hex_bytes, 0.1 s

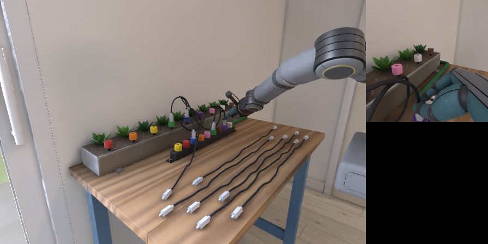R 186 273 917, -59 69 42, 54 -5 84, 0, tips 17 32 104, 16 47 106, 6 38 52. Base. Camera 354, 0 30 95, 100 1 0

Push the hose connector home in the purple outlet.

82C81D7AE800800800FFF800800800800800800800800800800800800
